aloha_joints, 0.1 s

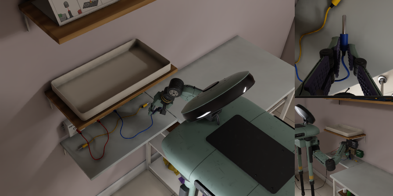R joints 98 81 -75 132 89 -79 76, 620 -149 65, 43 19 -88, -58 -69 -43, 13. Torso joints 606. Base. Camera -290 664 1412, 53 -45 -71, -65 -76 0
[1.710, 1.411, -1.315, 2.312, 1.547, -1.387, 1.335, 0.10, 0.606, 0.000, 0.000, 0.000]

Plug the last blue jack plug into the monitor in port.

[1.743, 1.284, -1.268, 2.231, 1.706, -1.347, 1.052, 0.00, 0.606, 0.000, 0.000, 0.000]
